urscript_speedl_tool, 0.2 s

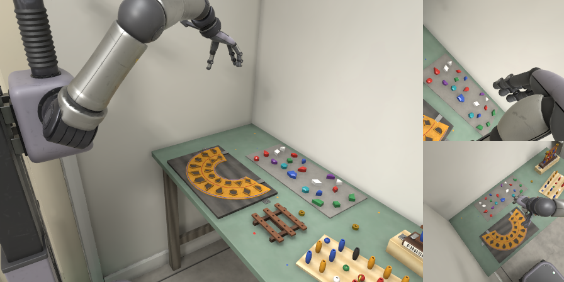R 39 287 1010, 0 100 0, 87 0 50, 81, tips 13 -10 103, 18 89 104, 3 90 105, -11 90 102. Base. Camera 1527, 1 49 87, 100 -1 0

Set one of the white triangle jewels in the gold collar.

speedl(in_tool([0.005, -0.013, -0.006, 0.00, 0.00, 0.00]), a=5)
rq_move(0)
set_thumb([0.000, 0.000, 0.000])
set_index([0.000, 0.000, 0.000])
set_middle([0.000, 0.000, 0.000])
set_ring([0.000, 0.000, 0.000])
set_base([0.091, -0.031, 0.12])
